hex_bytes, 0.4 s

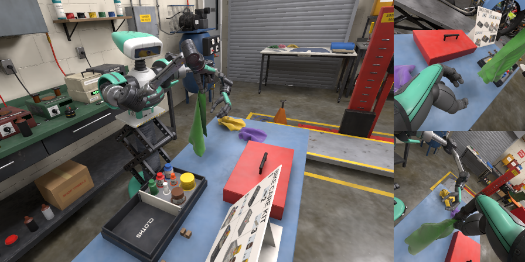R 11 289 871, 5 99 12, 41 -14 90, 0, tips 15 41 125, 24 48 125, 7 50 126, -10 43 56, -22 42 51. L 77 479 1040, -71 56 -43, -62 -21 76, 34, tips 15 -22 124, 24 -72 125, 7 -71 125, -10 -41 65, -21 -39 59. Base. Camera 663, -3 49 87, 100 5 0

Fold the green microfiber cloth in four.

66A7C77B67F880E7FEFFF800800800800800800800800800800800800800800800800800800800800800A44800800800800800800800800800800800800800800800800800800
